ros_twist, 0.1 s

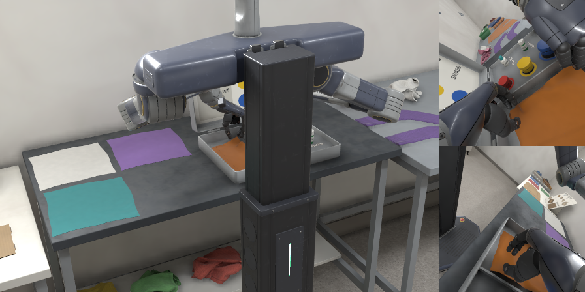R 292 -193 59, 0 1 -100, 1 100 1, 23, tips 15 27 125, 23 66 126, 6 65 125, -10 40 66, -21 39 59. L 474 -185 55, 0 0 -100, 1 100 0, 24, tips 15 -28 124, 24 -67 126, 6 -66 125, -10 -41 66, -22 -39 60. Base. Camera -1145 629 924, 81 -38 -45, -44 -90 -3

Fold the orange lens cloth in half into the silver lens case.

right_twist: {linear: {x: 0.013, y: 0.040, z: 0.033}, angular: {x: 0.00, y: 0.00, z: 0.00}}
right_gripper: {position: 0.022}
right_thumb: {thumb_x: 0.000, thumb_y: 0.000, thumb_z: 0.000}
right_index: {index_x: 0.000, index_y: 0.000, index_z: 0.000}
right_middle: {middle_x: 0.000, middle_y: 0.000, middle_z: 0.000}
right_ring: {ring_x: 0.000, ring_y: 0.000, ring_z: 0.000}
right_little: {little_x: 0.000, little_y: 0.000, little_z: 0.000}
left_twist: {linear: {x: -0.008, y: 0.029, z: 0.040}, angular: {x: 0.00, y: 0.00, z: 0.00}}
left_gripper: {position: 0.024}
left_thumb: {thumb_x: 0.000, thumb_y: 0.000, thumb_z: 0.000}
left_index: {index_x: 0.000, index_y: 0.000, index_z: 0.000}
left_middle: {middle_x: 0.000, middle_y: 0.000, middle_z: 0.000}
left_ring: {ring_x: 0.000, ring_y: 0.000, ring_z: 0.000}
left_little: {little_x: 0.000, little_y: 0.000, little_z: 0.000}
cmd_vel: {linear: {x: 0.000, y: 0.000}, angular: {z: 0.00}}
